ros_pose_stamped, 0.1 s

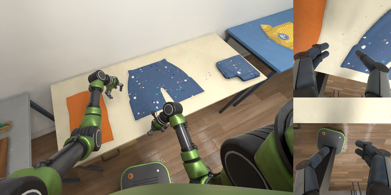R 340 -122 951, 0 0 -100, 34 -94 0, 66, tips 0 -42 145, 12 41 146, -12 41 146. L 659 111 952, 0 0 -100, 50 -87 0, 66, tips 0 42 145, 12 -41 147, -12 -41 147. Base. Head -10 59. Camera 100 -12 1772, 51 -9 -86, -18 -98 0
right_pose: {position: {x: 0.3396, y: -0.1224, z: 0.9508}, orientation: {x: 0.985, y: 0.175, z: -0.001, w: 0.000}}
right_gripper: {position: 0.0656}
right_thumb: {thumb_x: 0.0000, thumb_y: -0.0419, thumb_z: 0.1452}
right_index: {index_x: 0.0115, index_y: 0.0408, index_z: 0.1464}
right_middle: {middle_x: -0.0115, middle_y: 0.0408, middle_z: 0.1464}
left_pose: {position: {x: 0.6591, y: 0.1111, z: 0.9518}, orientation: {x: 0.966, y: 0.259, z: 0.001, w: 0.000}}
left_gripper: {position: 0.0659}
left_thumb: {thumb_x: 0.0000, thumb_y: 0.0420, thumb_z: 0.1451}
left_index: {index_x: 0.0115, index_y: -0.0410, index_z: 0.1465}
left_middle: {middle_x: -0.0115, middle_y: -0.0410, middle_z: 0.1465}
base: {forward: 0.0000, left: 0.0000, turn_left: 0.000}
head: {pan: -0.177, tilt: 1.029}

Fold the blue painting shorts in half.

right_pose: {position: {x: 0.3397, y: -0.1222, z: 0.9507}, orientation: {x: 0.985, y: 0.175, z: -0.001, w: 0.000}}
right_gripper: {position: 0.0661}
right_thumb: {thumb_x: 0.0000, thumb_y: -0.0421, thumb_z: 0.1451}
right_index: {index_x: 0.0115, index_y: 0.0412, index_z: 0.1464}
right_middle: {middle_x: -0.0115, middle_y: 0.0412, middle_z: 0.1464}
left_pose: {position: {x: 0.6592, y: 0.1114, z: 0.9517}, orientation: {x: 0.966, y: 0.259, z: 0.001, w: 0.000}}
left_gripper: {position: 0.0667}
left_thumb: {thumb_x: 0.0000, thumb_y: 0.0422, thumb_z: 0.1451}
left_index: {index_x: 0.0115, index_y: -0.0414, index_z: 0.1470}
left_middle: {middle_x: -0.0115, middle_y: -0.0414, middle_z: 0.1470}
base: {forward: 0.0436, left: -0.0489, turn_left: -0.012}
